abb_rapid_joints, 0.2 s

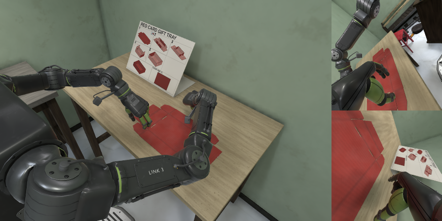R joints 60 23 -56 57 78 -50 -76, 678 -132 867, 49 -7 -87, 13 99 -1, 72, tips 15 -12 123, 15 106 124, 6 44 74, -10 40 67, -21 39 60. L joints 58 28 -66 108 67 -68 -17, 423 -15 911, 14 3 -99, -7 100 2, 50, tips 15 -14 125, 23 -79 125, 6 -79 125, -10 -40 66, -21 -39 60. Torso joints 429. Base. Camera 36 -467 1538, 56 45 -69, 62 -78 0
T_ROB_R: MoveAbsJ [60.4,23.3,-55.7,56.9,78.0,-50.3,-75.6], vmax, fine, tool0;
T_ROB_R: g_MoveTo 72.0;
T_ROB_R: Set_thumb [15.1,-12.3,123.0];
T_ROB_R: Set_index [15.2,105.6,123.7];
T_ROB_R: Set_middle [6.3,43.8,74.1];
T_ROB_R: Set_ring [-9.8,39.7,66.6];
T_ROB_R: Set_little [-20.9,38.9,59.9];
T_ROB_L: MoveAbsJ [58.3,27.6,-66.4,108.2,66.9,-68.3,-17.4], vmax, fine, tool0;
T_ROB_L: g_MoveTo 49.8;
T_ROB_L: Set_thumb [14.6,-14.4,124.7];
T_ROB_L: Set_index [23.3,-78.9,125.2];
T_ROB_L: Set_middle [5.9,-79.5,125.3];
T_ROB_L: Set_ring [-9.7,-40.1,65.8];
T_ROB_L: Set_little [-21.2,-39.1,59.7];
Set_torso [429.4];
Set_base [0.0,0.0,0.0];

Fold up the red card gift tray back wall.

T_ROB_R: MoveAbsJ [60.3,23.3,-55.6,56.9,78.1,-50.3,-75.7], vmax, fine, tool0;
T_ROB_R: g_MoveTo 71.7;
T_ROB_R: Set_thumb [14.9,-12.0,123.1];
T_ROB_R: Set_index [15.5,105.6,124.2];
T_ROB_R: Set_middle [6.3,43.8,74.0];
T_ROB_R: Set_ring [-9.9,39.8,66.5];
T_ROB_R: Set_little [-21.2,38.4,59.9];
T_ROB_L: MoveAbsJ [58.2,27.7,-66.3,108.3,66.9,-68.1,-17.3], vmax, fine, tool0;
T_ROB_L: g_MoveTo 50.1;
T_ROB_L: Set_thumb [14.6,-14.1,124.8];
T_ROB_L: Set_index [23.3,-79.0,125.2];
T_ROB_L: Set_middle [5.8,-79.6,125.4];
T_ROB_L: Set_ring [-9.8,-40.1,65.1];
T_ROB_L: Set_little [-21.0,-39.3,59.7];
Set_base [0.0,-0.1,0.0];
